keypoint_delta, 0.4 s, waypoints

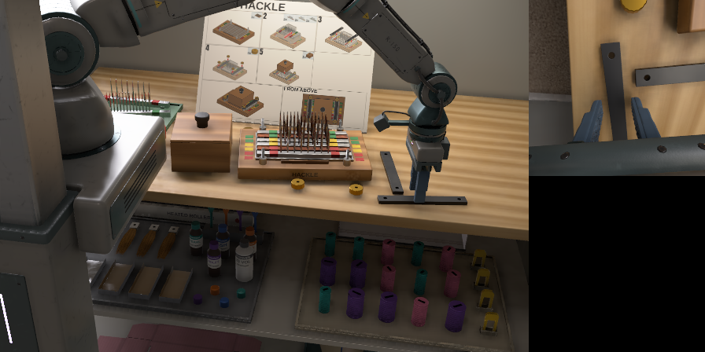R 316 690 1168, 0 100 1, 0 -1 100, 36. Base. Camera 716, 1 49 87, 100 -2 0

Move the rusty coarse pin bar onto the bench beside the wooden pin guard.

R402432574500500525500500473 B500500500
